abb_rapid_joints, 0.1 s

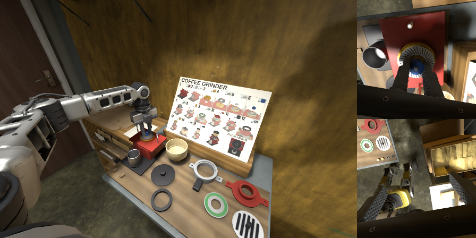R joints 169 48 -126 94 -40 116 -139, 301 -278 541, 0 0 -100, 0 -100 0, 110. L joints 73 65 -76 79 83 -88 82, 475 433 147, 0 0 -100, 93 -37 0, 22. Torso joints 473. Base. Camera 117 45 547, 72 43 -54, 51 -86 0
T_ROB_R: MoveAbsJ [169.3,48.1,-126.3,94.0,-40.4,115.6,-139.3], vmax, fine, tool0;
T_ROB_R: g_MoveTo 110.0;
T_ROB_L: MoveAbsJ [73.1,64.6,-75.5,79.2,83.0,-87.8,82.3], vmax, fine, tool0;
T_ROB_L: g_MoveTo 22.2;
Set_torso [473.3];
Set_base [0.0,0.0,0.0];

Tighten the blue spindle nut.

T_ROB_L: MoveAbsJ [72.7,64.6,-75.0,79.3,82.8,-87.9,56.8], vmax, fine, tool0;
T_ROB_L: g_MoveTo 14.4;
